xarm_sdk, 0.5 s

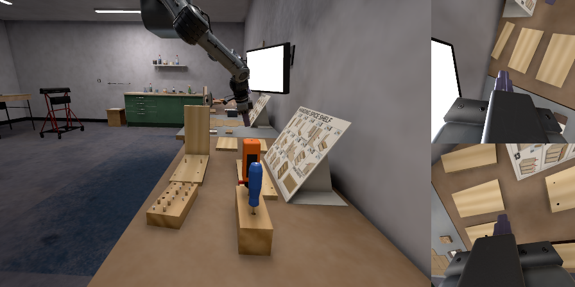R 434 -169 1025, 27 19 -94, -13 -96 -23, 0. L 453 94 1175, 51 -31 -80, -86 -10 -50, 0. Base. Camera 350 -1232 1227, -7 96 -28, 100 8 2
right.set_servo_cartesian([434.5, -169.5, 1025.2, -166.3, -13.7, -10.7])
right.set_gripper_position(0)
left.set_servo_cartesian([453.0, 93.8, 1174.9, -147.9, -18.7, -94.8])
left.set_gripper_position(0)
base.move(0.0, 0.0, 0.0)

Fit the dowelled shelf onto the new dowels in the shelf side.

right.set_servo_cartesian([394.0, -156.3, 928.7, -170.0, 1.0, -10.3])
left.set_servo_cartesian([420.4, 118.2, 1054.8, -165.7, -15.1, -87.0])
base.move(-0.1, -0.1, 0.0)
